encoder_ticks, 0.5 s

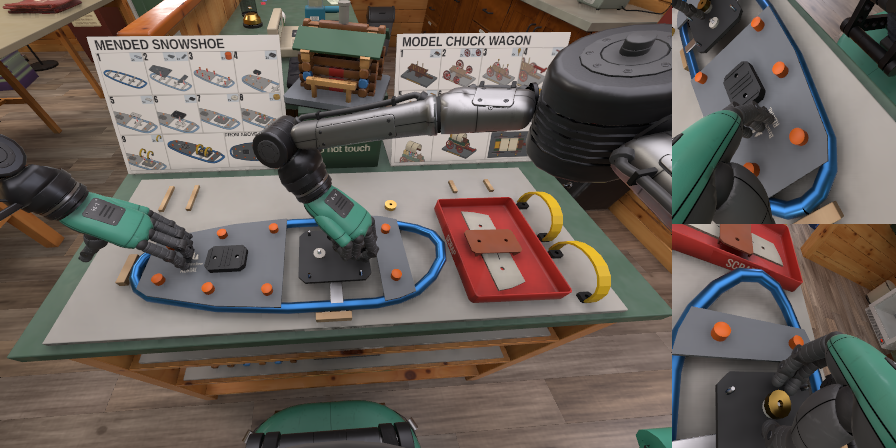R joints 104 10 -109 86 108 -108 -164, 410 -49 879, -1 -1 -100, -53 -85 1, 32, tips 15 23 124, 24 70 125, 6 70 125, -10 40 66, -22 39 60. L joints -42 101 37 112 114 -64 -69, 397 321 877, 1 24 -97, 0 97 24, 96, tips 15 29 114, 21 -122 114, 4 -123 115, -13 -123 111, -29 -119 90. Torso joints 233. Base. Head -3 43. Camera 140 -6 1279, 63 -4 -78, -6 -100 1
3226,2161,804,3028,3275,816,183,32,15,23,124,24,70,125,6,70,125,-10,40,66,-22,39,60,1565,3198,2464,3317,3345,1322,1261,96,15,29,114,21,-122,114,4,-123,115,-13,-123,111,-29,-119,90,233,0,0,2048,2008,2538

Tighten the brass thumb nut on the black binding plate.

3225,2162,806,3023,3281,818,202,20,15,29,124,24,61,125,6,65,125,-10,40,65,-21,39,60,1560,3213,2458,3317,3328,1325,1276,96,15,29,114,21,-123,113,4,-119,118,-13,-123,111,-28,-119,90,233,0,0,2048,2008,2538
